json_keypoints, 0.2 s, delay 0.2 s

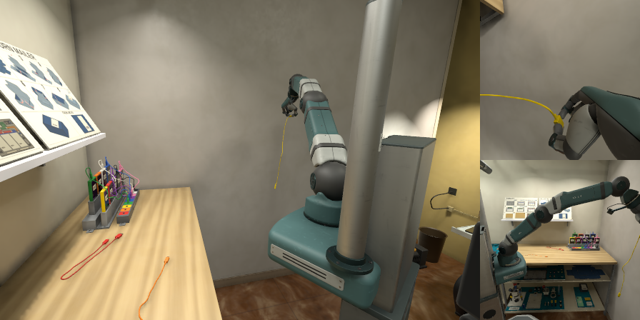R 552 -568 476, -10 -58 -81, 99 -17 0, 4, tips 17 33 107, 18 60 108, 7 45 62. Base. Camera -192 645 501, 68 -71 -20, -72 -69 3
{"arm": {"points": [564.6, -498.4, 573.8, 540.2, -565.5, 476.5, 564.2, -569.7, 476.4], "thumb": [16.6, 33.0, 106.6], "index": [18.3, 59.8, 107.5], "middle": [6.6, 44.8, 62.4]}, "base": [0.0, 0.0, 0.000]}

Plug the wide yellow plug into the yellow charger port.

{"arm": {"points": [565.5, -497.4, 574.5, 543.4, -564.9, 477.2, 563.1, -568.3, 477.1], "thumb": [16.8, 38.9, 103.9], "index": [19.4, 54.5, 104.5], "middle": [6.6, 44.9, 62.3]}, "base": [0.0, 0.0, -0.118]}
